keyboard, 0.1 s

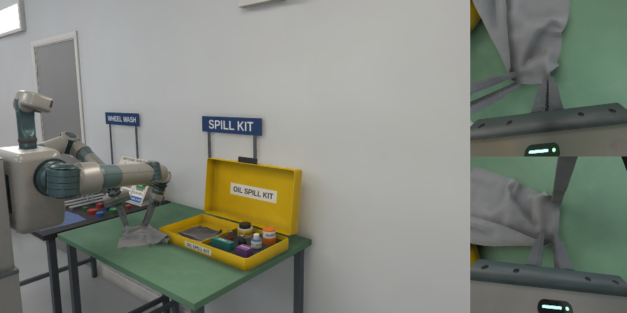R -480 664 1969, -37 92 -16, -39 1 92, 20. L -577 657 1935, 23 97 11, -89 26 -38, 2. Base. Camera 697, 0 16 99, 100 1 0

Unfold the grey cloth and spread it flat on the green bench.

R> d1 r4 w1 L> x2
